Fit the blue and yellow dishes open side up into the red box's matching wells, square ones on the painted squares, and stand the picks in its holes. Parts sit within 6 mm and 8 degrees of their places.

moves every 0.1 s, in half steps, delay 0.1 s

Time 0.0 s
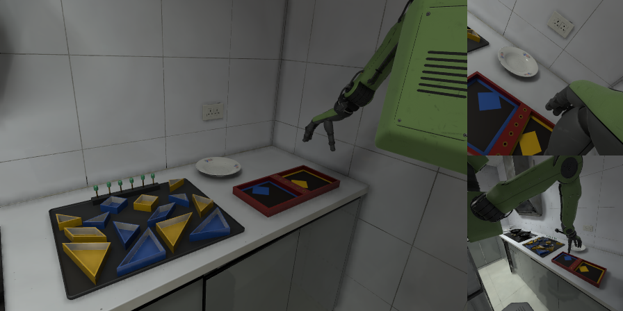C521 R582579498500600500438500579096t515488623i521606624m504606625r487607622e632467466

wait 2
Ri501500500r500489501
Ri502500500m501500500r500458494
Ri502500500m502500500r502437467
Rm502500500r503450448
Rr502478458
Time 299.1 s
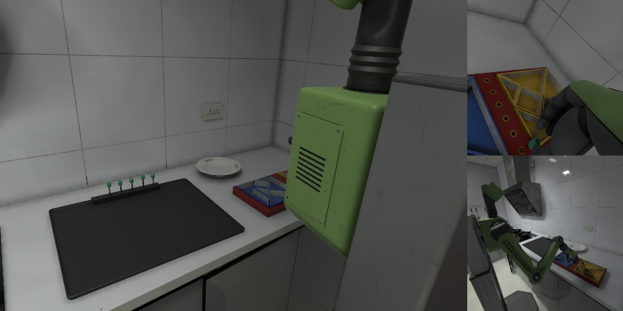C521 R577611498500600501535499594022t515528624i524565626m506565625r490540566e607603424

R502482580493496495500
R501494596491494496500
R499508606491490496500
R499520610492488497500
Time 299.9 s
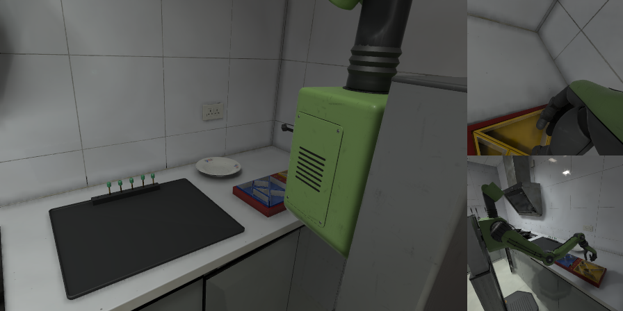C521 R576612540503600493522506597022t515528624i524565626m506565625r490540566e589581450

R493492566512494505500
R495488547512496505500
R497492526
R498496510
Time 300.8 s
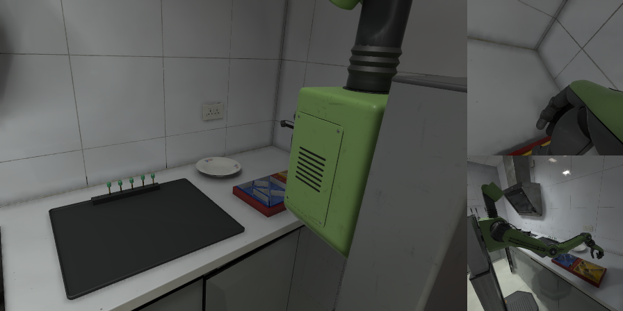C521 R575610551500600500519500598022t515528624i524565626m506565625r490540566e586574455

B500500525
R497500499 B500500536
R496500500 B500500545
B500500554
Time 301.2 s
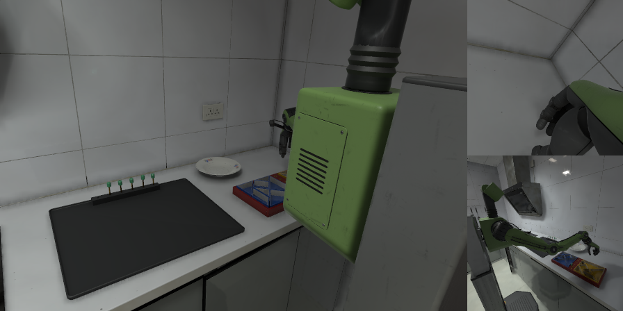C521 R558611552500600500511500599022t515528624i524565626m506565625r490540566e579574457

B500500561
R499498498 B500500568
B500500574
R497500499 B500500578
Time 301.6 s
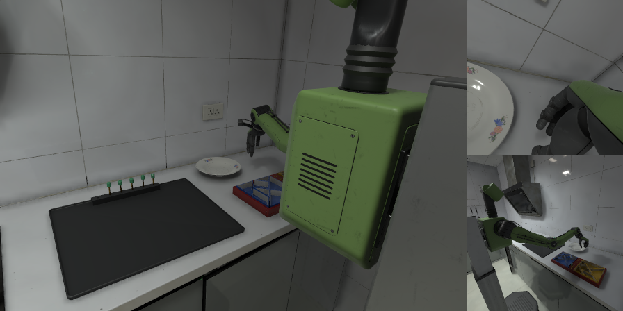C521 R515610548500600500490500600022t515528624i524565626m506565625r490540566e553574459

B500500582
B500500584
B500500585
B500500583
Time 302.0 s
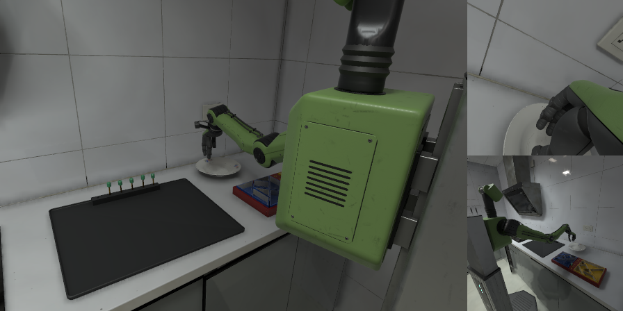C521 R474611535500600499469501595022t515528624i524565626m506565625r490540566e533573457

B500500582
B500500578
B500500573
B500500567
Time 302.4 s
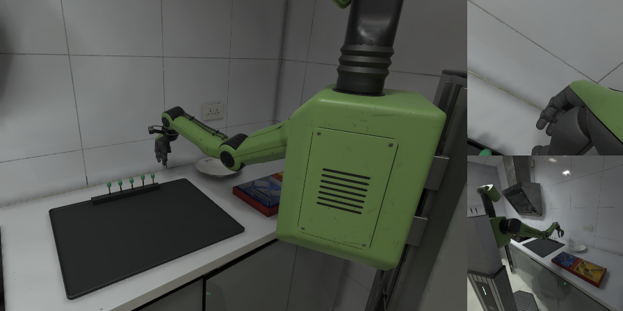C521 R433611511500600499448501586022t515528624i524565626m506565625r490540566e508573449

B500500561
R502500499 B500500553
B500500544
R501500502 B500500534
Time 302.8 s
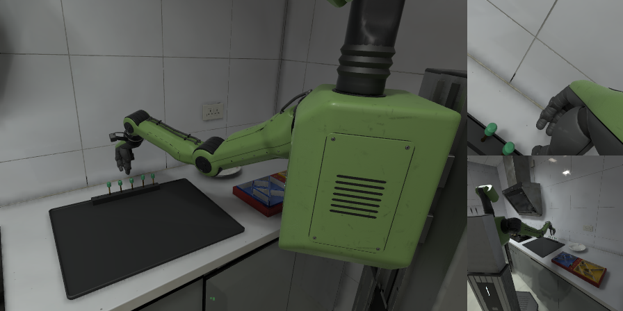C521 R405611485500600500433500575022t515528624i524565626m506565625r490540566e488574437

B500500524
R501500502 B500500513
R501500502
hold
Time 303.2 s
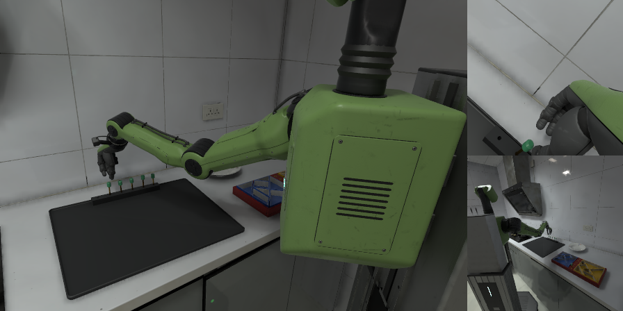C521 R399611478500600500430500571022t515528624i524565626m506565625r490540566e483574433

R500498500
hold
hold
hold
R497514495500498500500
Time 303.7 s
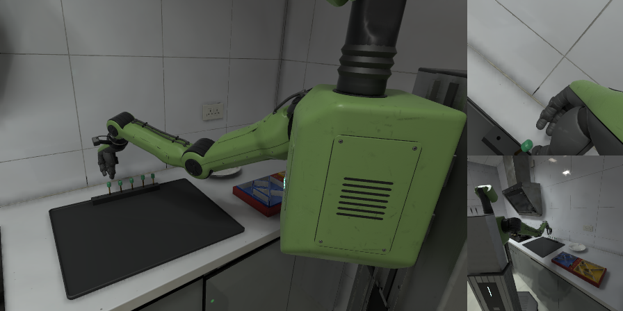C521 R399610479500600500430500572022t515528624i524565626m506565625r490540566e484574434

R494528492
R496536491500498500500
R498534496501498502500
R500528500
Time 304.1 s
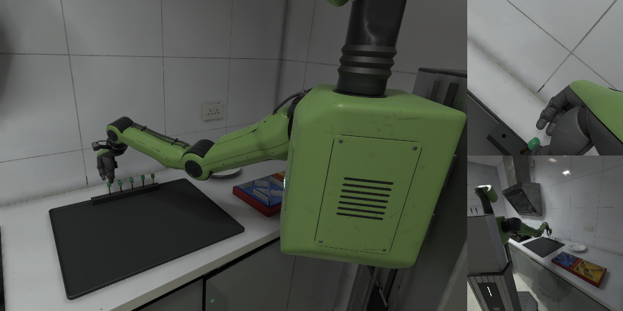C521 R398615477500600499429501571022t515528624i524565626m506565625r490540566e484574433

R500518500
R500510500
hold
hold
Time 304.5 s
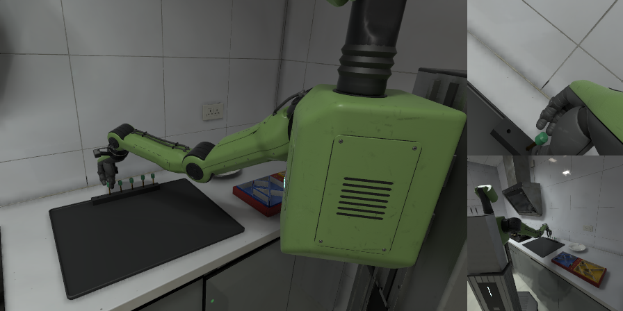C521 R398619477500600500429500570022t515528624i524565626m506565625r490540566e484576432

hold
Rt500505500i500494500m501495500
hold
Rt500505500i500494500m500495500
Rt500504500i500494500m500495500
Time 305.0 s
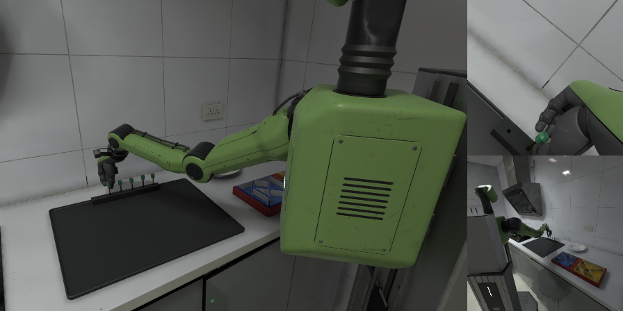C521 R398620477499600500429500570012t515533624i524560626m507561625r490540566e484576432

Rt500504500i500494500m500495500
Rt499500500i500497500m500495500
Rt500499500i499500499m500494500
Rt500504499i499496499m500499499
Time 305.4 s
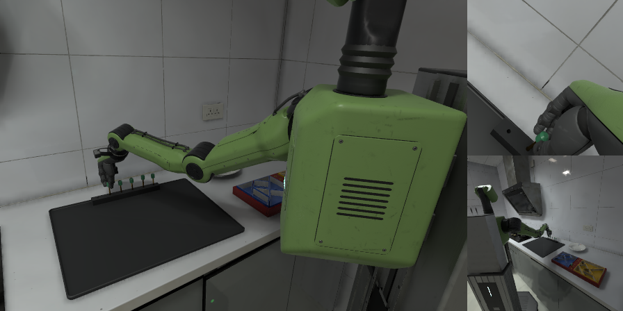C521 R398619477499600500429500570008t515533625i524556626m506556626r490540566e484576432

Rt501510498i499495499m500499499r500500499
Rt501511497i499494499r500500497
Ri499494498m499497498
Rr500500497
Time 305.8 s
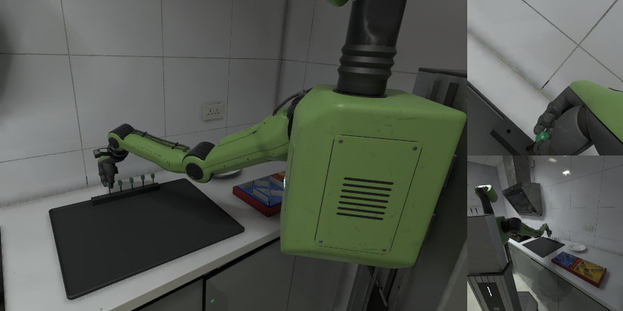C521 R398619477499600500429500570006t514535625i524556626m507556626r490540564e484576432

Rr500500497
Rm500497499
Ri498493498r500500497
R499494498
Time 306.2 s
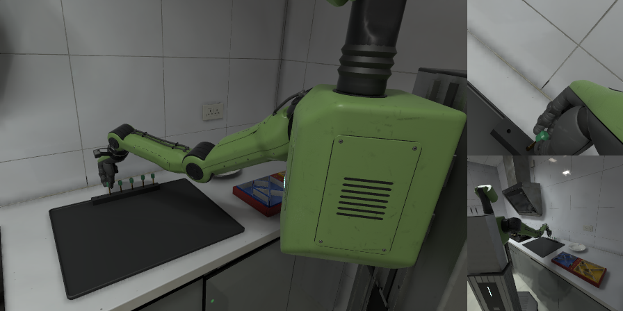C521 R398620477499600500429500570005t514535624i525556626m506555625r490540561e484576432

R499486498t502509498r500501497
R499474498
R500462500
R506456495501500497500r500501499
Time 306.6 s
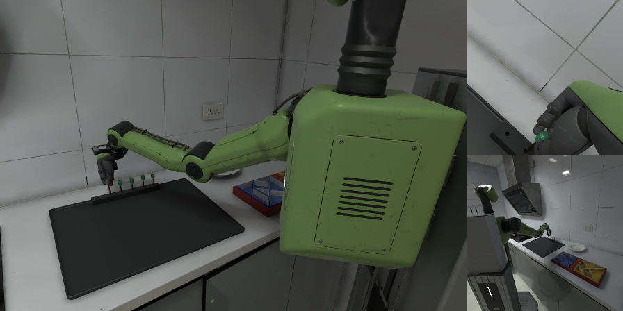C521 R398616477500600500429500570005t514535625i525556626m506555625r490541557e484575432

R516456483499500494500
R531462469498500492500
R546466454497502490500
R561474443497504490500t502510497i498492497r500501499
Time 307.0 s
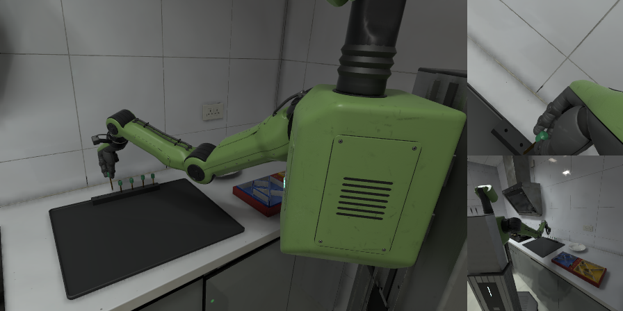C521 R404606471504600500429503571005t514535625i525556626m506555625r490542557e487579432

R570478435496506493500t503511497
R577486434496510497500
R582494436498512501500t503511496
R581502443500510504500
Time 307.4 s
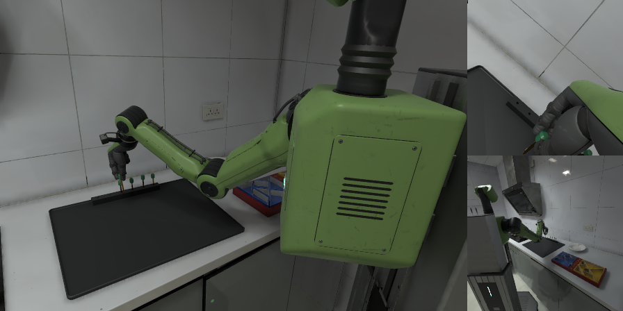C521 R420603458506600498434506575005t514535625i525555626m506555625r490543556e497590431

R575508449501506506500
R562510458501502506500
R548510467503500505500
R532506479
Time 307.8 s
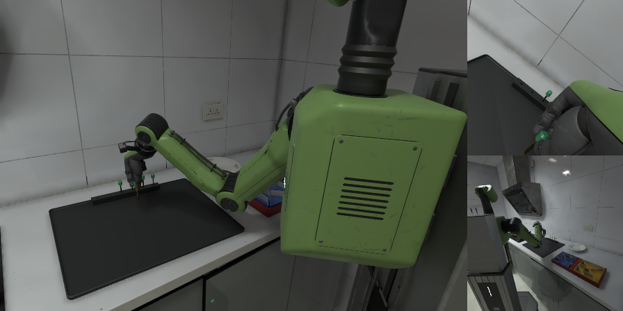C521 R432604451501600499436501576005t514535624i525556626m506555625r490543556e507597430

R515504490500498500500
hold
hold
hold
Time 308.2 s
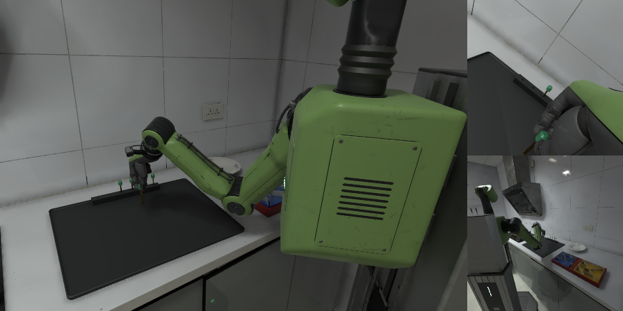C521 R435605449500600500435500576005t514535624i525556626m506555625r490543556e511600430

B500500498
R500500500500500500500i497491497 B500500491
B500500481
R500500500 B500500470
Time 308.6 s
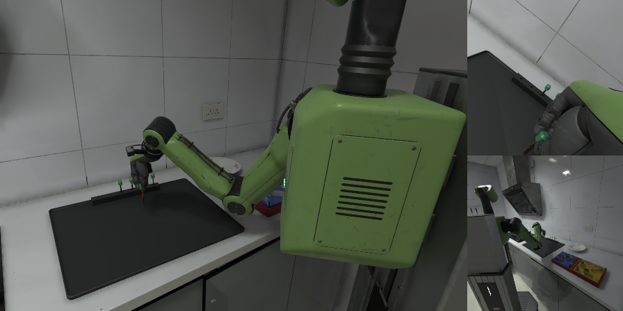C521 R436605450501600500436500577005t514535624i524556626m506555625r490543556e512600431

B500500461
R503498501 B500500452
B500500443
B500500436
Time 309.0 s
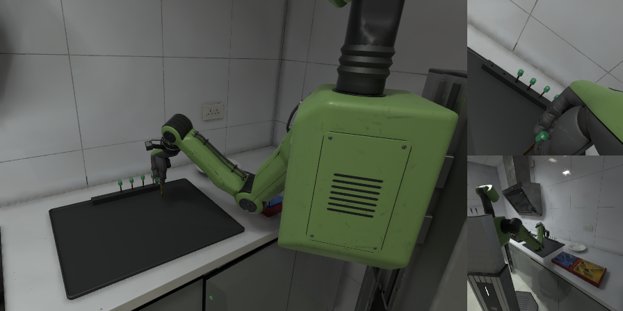C521 R450605464501600500446500584005t514535624i524556627m506555625r490543556e521600435

B500500430
B500500425
R500500500 B500500420
B500500417
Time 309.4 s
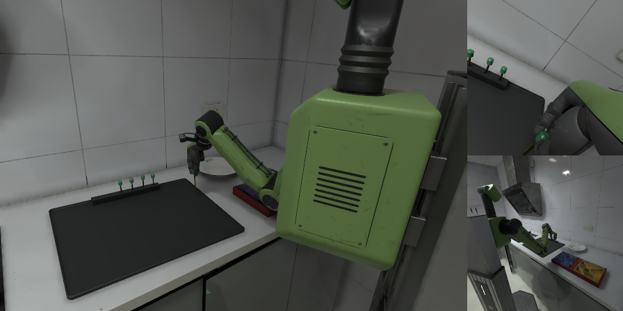C521 R480605486501600500467500594005t514535624i524556627m506555625r490543556e545600441

R503500501 B500500416
B500500416
B500500417
B500500418
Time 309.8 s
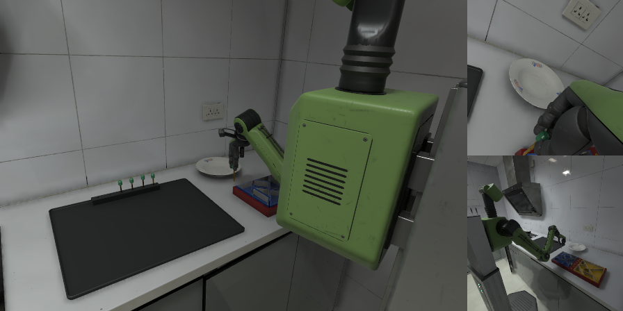C521 R512605499501600500488500599005t514535624i524556627m506555625r490543556e562600441

R500500500500500500500 B500500422
B500500427
B500500433
B500500440
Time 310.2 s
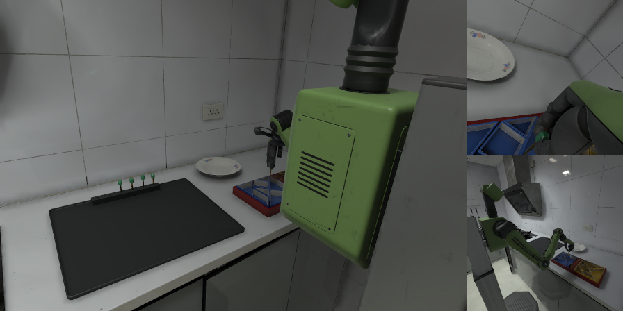C521 R550605505501600500513500599005t514535624i524556627m506555625r490543556e588600436

B500500448
R497498499 B500500457
B500500466
B500500476
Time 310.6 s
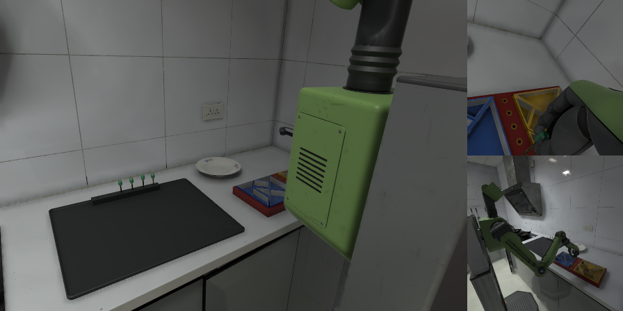C521 R571605504500600500525500597005t514535624i524556627m506555625r490543556e599600431

B500500486
R498500501t502510497i498490496m500498499
hold
hold
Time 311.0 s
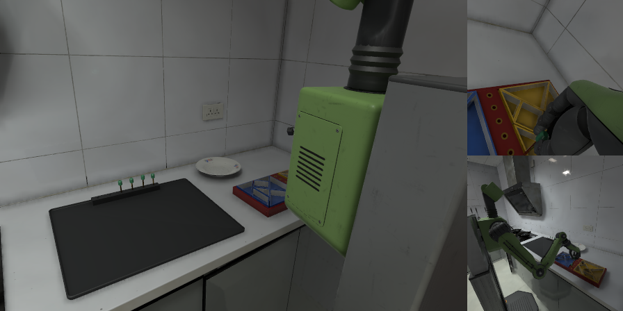C521 R575605504500600499528500596005t514535624i525555626m506555625r490543556e601600430

hold
hold
R496506500507496501500
R491514500514490502500
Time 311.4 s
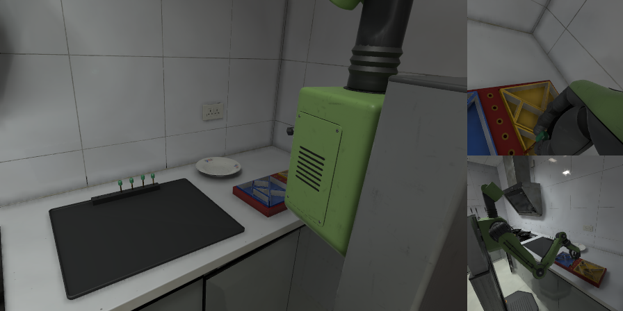C521 R574605504500600500528500596005t514535624i525555626m506555625r490543556e601600430

R488518499517488503500
R489516496515490504500
R492510497510494502500
hold
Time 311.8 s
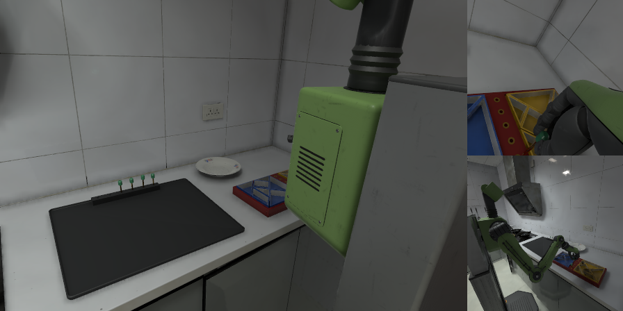C521 R572609504498599511520490597005t514535624i525555626m506555625r490543556e604603424

R498500501
R500500500500500500500t504511497
hold
hold
hold
